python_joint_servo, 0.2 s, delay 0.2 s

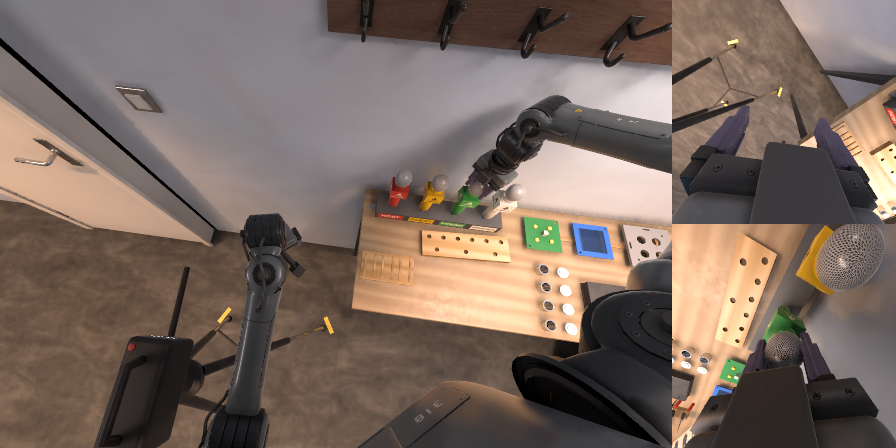R joints 47 84 -80 86 -57 -1 1, 329 -601 220, 0 1 -100, 100 0 0, 46. L joints 15 -4 -39 90 12 -100 27, 462 -11 241, 12 0 -99, 0 -100 0, 94. Torso joints 709. Base. Camera 207 -30 966, 31 -19 -93, -53 -85 0
right.servo_j([0.819, 1.469, -1.391, 1.495, -0.998, -0.023, 0.012])
right.gripper.move(0.046)
left.servo_j([0.268, -0.072, -0.676, 1.578, 0.215, -1.741, 0.465])
left.gripper.move(0.094)
torso.move(0.709)
base.move(0.000, 0.000, 0.000)

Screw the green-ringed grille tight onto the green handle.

right.servo_j([0.778, 1.467, -1.344, 1.494, -1.006, -0.032, 0.618])
right.gripper.move(0.042)
